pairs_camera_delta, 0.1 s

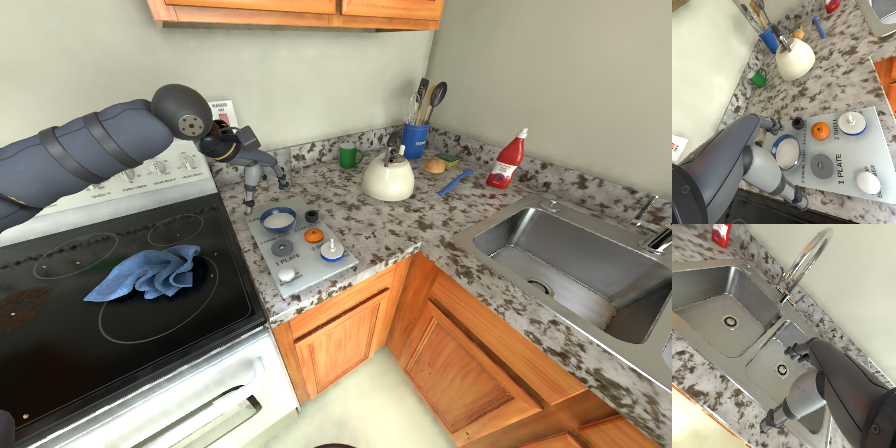R 573 149 221, 0 78 63, 75 -41 51, 96, tips 15 -12 123, 21 106 124, 4 106 125, -13 107 122, -28 104 102. L -155 -62 512, 0 78 63, -48 55 -68, 96, tips 15 12 123, 23 -106 124, 6 -106 125, -10 -40 66, -21 -39 59. Base. Head 4 39. Camera 447, 0 -78 -63

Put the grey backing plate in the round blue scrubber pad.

R: position x=+0 y=+0 z=+0 | L: position x=+1 y=+3 z=+2 thumb thumb_x=+0 thumb_y=-4 thumb_z=+1 index index_x=+0 index_y=+5 index_z=+0 middle middle_x=+0 middle_y=+4 middle_z=+0 ring ring_x=+0 ring_y=+0 ring_z=+0 little little_x=+0 little_y=+0 little_z=+0 | base forward=+0 left=+0 turn_left=+0.0 | head pan=-0.1 tilt=+0.0
